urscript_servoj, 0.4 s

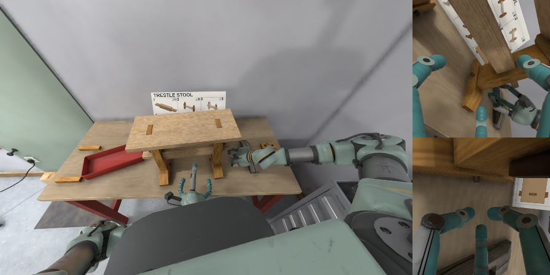R joints 62 61 -103 118 25 -46 134, 482 -245 50, 61 28 -74, 74 -53 41, 21, tips 0 -19 147, 16 9 146, -16 9 146. L joints 30 17 -101 126 -13 -118 -61, 367 -31 129, 95 -24 -21, 20 -5 98, 108, tips 0 62 147, 54 -31 146, -54 -31 147. Torso joints 436. Base. Camera 101 -19 669, 65 -14 -75, -22 -98 0
servoj([1.0753, 1.0709, -1.7993, 2.0665, 0.4368, -0.8053, 2.3472]) # right
rq_move(217) # right
set_thumb([0.000, -0.019, 0.147]) # right
set_index([0.016, 0.009, 0.146]) # right
set_middle([-0.016, 0.009, 0.146]) # right
servoj([0.5192, 0.2965, -1.7669, 2.1966, -0.2265, -2.0591, -1.0670]) # left
rq_move(62) # left
set_thumb([0.000, 0.062, 0.147]) # left
set_index([0.054, -0.031, 0.146]) # left
set_middle([-0.054, -0.031, 0.147]) # left
set_torso([0.436])
set_base([0.000, 0.000, 0.0000])

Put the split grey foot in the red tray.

servoj([1.2772, 1.0796, -1.8863, 2.1175, 0.8503, -1.0156, 2.2663]) # right
rq_move(193) # right
set_thumb([0.000, -0.026, 0.147]) # right
set_index([0.023, 0.013, 0.146]) # right
set_middle([-0.023, 0.013, 0.146]) # right
servoj([0.5193, 0.2965, -1.7665, 2.1974, -0.2259, -2.0594, -1.0676]) # left
rq_move(61) # left
set_index([0.053, -0.030, 0.146]) # left
set_middle([-0.054, -0.030, 0.147]) # left
set_base([0.000, 0.000, -0.0003])
